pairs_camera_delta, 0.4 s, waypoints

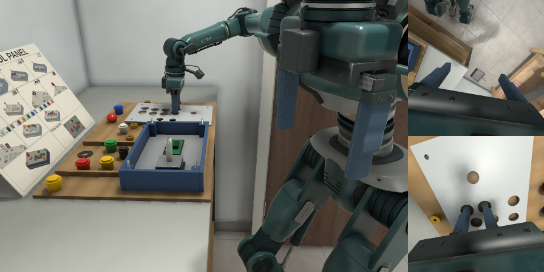R -99 -94 1094, -3 91 42, -6 42 -90, 29. L 121 3 335, 1 91 42, 32 39 -86, 110. Base. Camera 401, -1 -91 -42

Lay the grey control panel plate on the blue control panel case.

R: position x=+0 y=+0 z=+0 rotation rx=+0.2 ry=+0.2 rz=-0.4 grip=-29
